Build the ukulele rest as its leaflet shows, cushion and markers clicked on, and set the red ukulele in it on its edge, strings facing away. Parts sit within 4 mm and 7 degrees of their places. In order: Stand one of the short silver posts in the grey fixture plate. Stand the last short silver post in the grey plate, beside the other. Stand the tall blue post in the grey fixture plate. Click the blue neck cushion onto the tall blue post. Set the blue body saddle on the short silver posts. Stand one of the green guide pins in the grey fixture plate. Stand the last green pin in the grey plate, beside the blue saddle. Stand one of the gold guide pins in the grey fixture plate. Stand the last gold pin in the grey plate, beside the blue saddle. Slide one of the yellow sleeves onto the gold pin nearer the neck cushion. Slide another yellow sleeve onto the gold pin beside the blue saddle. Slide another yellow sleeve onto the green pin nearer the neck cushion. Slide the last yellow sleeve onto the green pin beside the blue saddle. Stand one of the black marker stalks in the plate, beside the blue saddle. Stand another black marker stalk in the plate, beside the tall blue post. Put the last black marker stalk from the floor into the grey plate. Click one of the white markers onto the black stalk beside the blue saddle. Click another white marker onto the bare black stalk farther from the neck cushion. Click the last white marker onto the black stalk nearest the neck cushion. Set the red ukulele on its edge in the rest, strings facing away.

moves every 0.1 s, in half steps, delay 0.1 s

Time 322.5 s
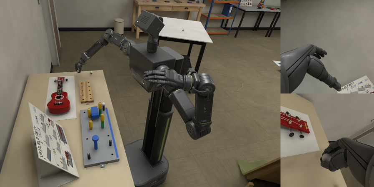C536 R380737649499600501416499554009t513528604i521550605m506549605r492534550l482533545e455643639 L522602417419553525559575531081t513510603i518411604m503410605r489410602l476412586e587669422

R512466366498460500500
R514470366498458498500
R517472364498458498500
R521476365498458500500
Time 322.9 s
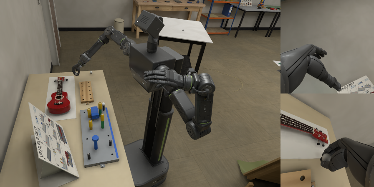C536 R382731626500600501405499532009t513528604i521550605m506549605r492534548l482534544e457638640 L522602417419553525559575531081t513510603i518411604m503410605r489410602l476412586e587669422

R525476366498456500500r500501499l500501499
R526478367498456500500
R529480365498456500500
R533482366498456500500
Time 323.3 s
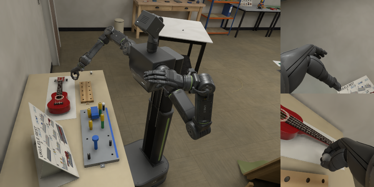C536 R386727602499600501400499507009t513528604i521550605m506549605r492535547l482535543e456638640 L522602417419553525559575531081t513510603i518411604m503410605r489410602l476412586e587669422

R534482368498456500500
R538482369498456498500
R542484370498456498500
R544484370498456500500
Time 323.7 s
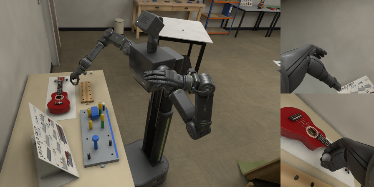C536 R392724579500600501402500480009t513528604i521550605m506549605r492535547l482535543e454642638 L522602417419553525559575531081t513510603i518411604m503410605r489410602l476412586e587669422

R548486373498456500500e471542473
R550488374500456500500
R553488374500456500500
R557488377500456500500
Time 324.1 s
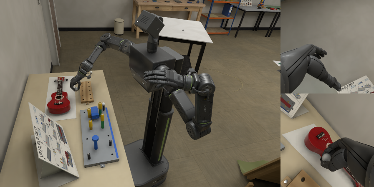C536 R400722556500600501411500455009t513528604i521550605m506549605r492535547l482535543e449650633 L522602417419553525559575531081t513510603i518411604m503410605r489410602l476412586e587669422

R558488380498458500500
R562488380498458500500
R564490381498456500500
R568492382498456500500
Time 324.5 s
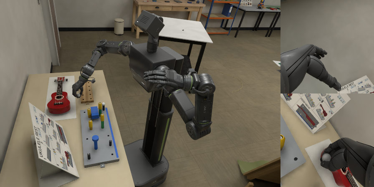C536 R411720534500600501426500433009t513528604i521550605m506549605r492535547l482535543e443660624 L522602417419553525559575531081t513510603i518411604m503410605r489410602l476412586e587669423

R570492384498456500500
R573492387500456500500e465542413
R575492387500458500500t503519493i497491497r500501500e467538407
R579494390500458500500e470534402
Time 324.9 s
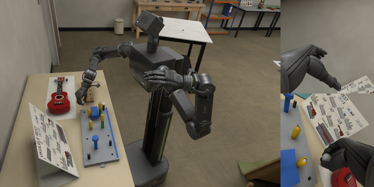C536 R423719513500600501446500416009t513528604i521550605m506549605r492535547l482535543e437669611 L522602417419553525559575531081t513510603i518411604m503410605r489410602l476412586e587669423

R583496391498458500500
R584496393498458500500
R586496396498458500500
R587498398500458498500
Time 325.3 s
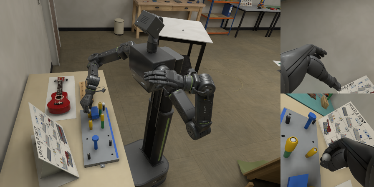C536 R438718494499600501469500405009t514528604i520551605m506548605r492536547l482535543e432676593 L522602417419553525559575531081t513510603i518411604m503410605r489410602l476412586e587669422

R589498400498458500500
R593500401498458500500e503510388
R594500404498458500500
R595502408500460500500
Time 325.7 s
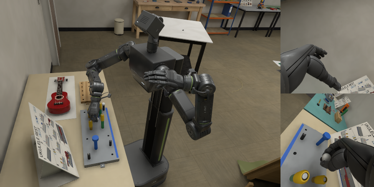C536 R454718475500600501495501400009t514528604i520551605m506548605r492536547l482535543e432679573 L522602417419553525559575531081t513510603i518411604m503410605r489410602l476412586e587669422

R592506413498462500500
R589510419498464500500t500519493i499490497
R576514432498470500500
R560520449498476500500
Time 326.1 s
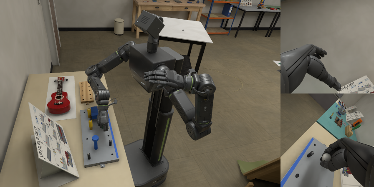C536 R470720460499600501518501402009t514528604i520551605m506548605r492536547l482535543e436680553 L522602417419553525559575531081t513510603i518411604m503410605r489410602l476412586e587669422

R537534471498486500500
R517548487
R504550499498498500500
R502544502
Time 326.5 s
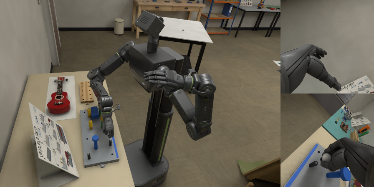C536 R476726454499600501527501404009t513528604i521550605m506548605r492536547l482535543e441682545 L522602417419553525559575531081t513510603i518411604m503410605r489410602l476412586e587668422

R501526504
hold
hold
hold
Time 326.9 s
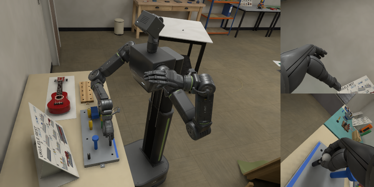C536 R476731454500600500527500404009t513528604i521550605m506548605r492536547l482535543e442685546 L522602417419553525559575531081t513510603i518411604m503410605r489410602l476412586e587668422

hold
R500498502
hold
R500500502498500500500
R499504504496500501500
R499506504494500501500
R501506504491500502500
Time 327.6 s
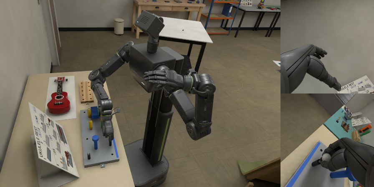C536 R476731454499600499527499404009t513528604i521550605m506548605r492536547l482535543e442685546 L522602417419553526559575531081t513510603i518411604m503410605r489410602l476412586e587669422

R502506502491500502500
R499508504491500502500
R499510504
R499510504
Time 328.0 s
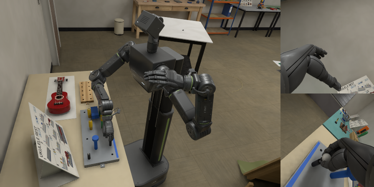C536 R476733454498600494527495404009t513528604i521550605m506548605r492536547l482535543e443687548 L522602417419553525559575531081t513510603i518411604m503410605r489410602l476412586e587668422

R500510502
R502510502
R502510502
R502508502
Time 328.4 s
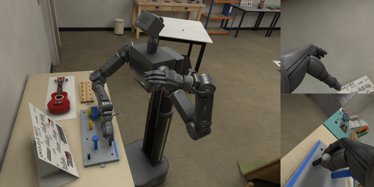C536 R476735454498600493527494404009t513528604i521550605m506548605r492536547l482535543e443688549 L522602417419553525559575531081t513510603i518411604m503410605r489410602l476412586e587669422

hold
hold
Rt501514495i499493498m499493497
R500498502t500505499i499498499m500498499
R502496502t500499500i500501500m500501500
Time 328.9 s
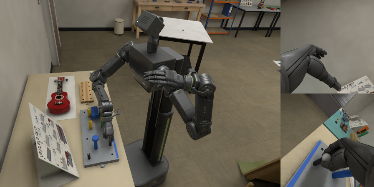C536 R476736454498600493527494404009t513528604i521550605m506548605r492536547l482535543e444688549 L522602417419553525559575531081t513510603i518411604m503410605r489410602l476412586e587669422

R502494502t500499500m500501500
Rt500498500i500502500m500502500
R499492504t500498500i500502500m500502500
R499478504504500499500t500495500i500506500m500508500r500499501l500499501
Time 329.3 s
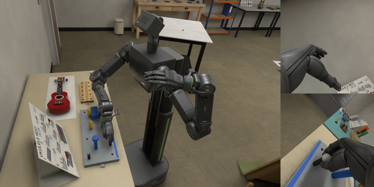C536 R476735454498600494527494404013t513525605i521552606m506550605r492536547l482535543e444688549 L522602417419553526559575531081t513510603i518411604m503410605r489410602l476412586e587669422

R501464504509500498500t500493500i499508500m500509500r500499504e487474485
R501460504511500496500t500495500r500499503l500498504
R501466504509500498500r500499505l500499503
R501476504i500501500r500499504l501499505
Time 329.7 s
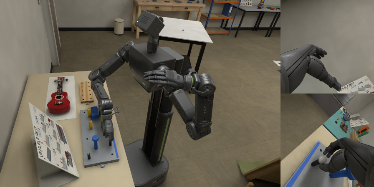C536 R476730454499600497527498404027t513519605i520559606m506559605r492535550l481534544e442685547 L522602417419553525559575531081t513510603i518411604m503410605r489410602l476412586e587668423

Rr500499504
Rl501500503
Rr500500502
Rl500500501
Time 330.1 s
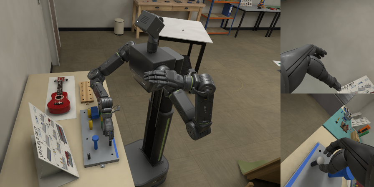C536 R476728455500600500527500404029t513518605i520560606m506560605r492534555l482533550e441683547 L522602417419553525559575531081t513510603i518411604m503410605r489410602l476412586e587669423

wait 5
Rt500505500i500494500m500495500
hold
Rt500505500i500494500m500494500
Rt500505500i500494500m500494500
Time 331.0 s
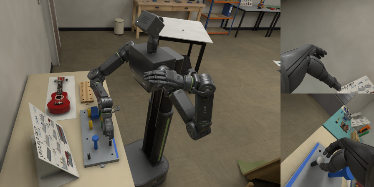C536 R476728455500600500527500404021t513522605i520555606m506556605r492534556l482533550e441683547 L522602417419553525559575531081t513510603i518411604m503410605r489410602l476412586e587668423

Ri500494500m500494500
Rt499504500i500494500m500494500
Rt499505500i500495500m500495500
Rt500505500
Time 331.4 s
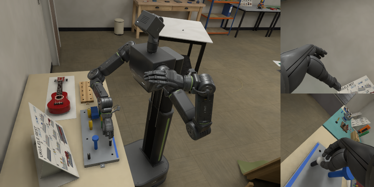C536 R476728455500600500527500404010t513527605i520549606m506549606r492534556l482533550e441683547 L522602417419553525559575531081t513510603i518411604m503410605r489410602l476412586e587668423

Rt500501499i499498499m499498499
Rt501507498i499496498m499496498r500500499l500500499
R499502504t500502500i499500500m499500500r499500500l500499500
R499504504i500501501m500501501l500500501
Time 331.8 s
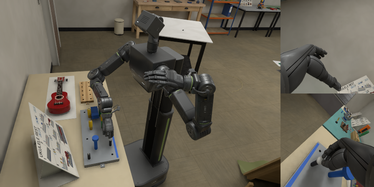C536 R476728455500600500527500404000t513532604i520545604m505545604r492534555l482533550e441683547 L522602417419553525559575531081t513510603i518411604m503410605r489410602l476412586e587668423

R499508504l500500501
R502508502
R502508502
R502510502
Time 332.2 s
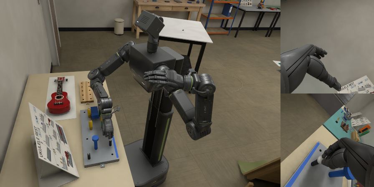C536 R476729455500600499527499404002t513532604i520546606m505547606r491534556l482533550e441684547 L522602417419553525559575531081t513510603i518411604m503410605r489410602l476412586e587668423

R501512504502500500500
R501516504i501501500
R499518504
R499522506m501501500
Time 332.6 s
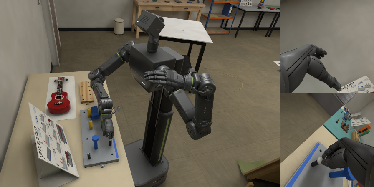C536 R476729454500600499527499404001t513532605i520545605m505546605r491534556l482533550e441684547 L523602417419553525559575531081t513510603i518411604m503410605r489410602l476412586e587669423

R500498502500500500500
R499498506m501502501
Ri501503501m500502501
Ri500501500
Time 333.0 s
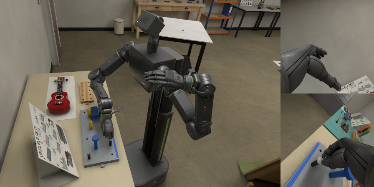C536 R476729454500600499527499404002t513532605i520546605m506546605r491534556l482533550e442684547 L522602417419553526559575531081t513510603i518411604m503410605r489410602l476412586e587669423

hold
hold
R501478504502500500500t500498500i500502500m500503500
R501452504t500492500i500507500m500510500
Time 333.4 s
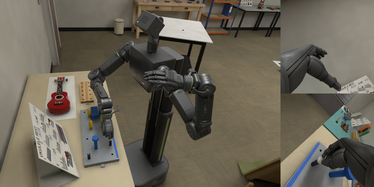C536 R476729455500600499527499404002t513532605i520547605m505547605r491534556l482533550e441684547 L522602417419553525559575531081t513510603i518411604m503410605r489410602l476412586e587668423

R502424502t500487500i500513500m500514500
R500412502t500483500i500516500m500516500
R496418507500502500500m500510500
R488432516500504500500
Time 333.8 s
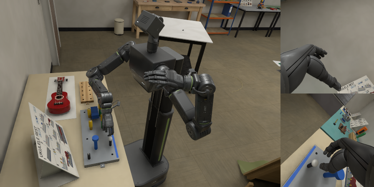C536 R476717455500600500527500404031t513518605i520561605m506562605r491534556l482533550e439680545 L522602417419553526559575531081t513510603i518411604m503410605r489410602l476412586e587669423

R470452536500514500500
R449468559500524500500t500499500
R430480581500534500500
R420486595500538500500e468492602
